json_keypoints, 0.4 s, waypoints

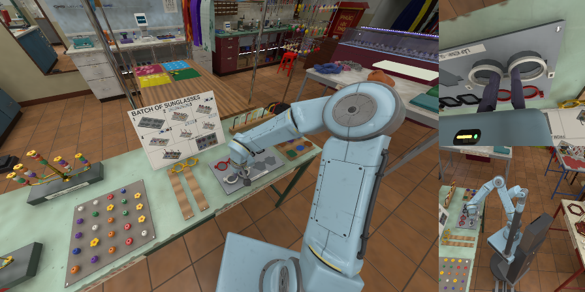R 399 224 35, 0 1 -100, -69 72 0, 21. Base. Head 15 46. Camera 18 205 612, 67 18 -72, 26 -97 0
{"arm": {"points": [398.8, 223.6, 154.6, 413.0, 209.6, 34.5, 384.8, 238.9, 34.6]}, "base": [0.0, 0.0, 0.000], "head": [0.258, 0.802]}

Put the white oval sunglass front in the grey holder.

{"arm": {"points": [399.0, 222.7, 148.7, 406.1, 216.2, 28.6, 392.2, 230.6, 28.7]}, "head": [0.256, 0.802]}
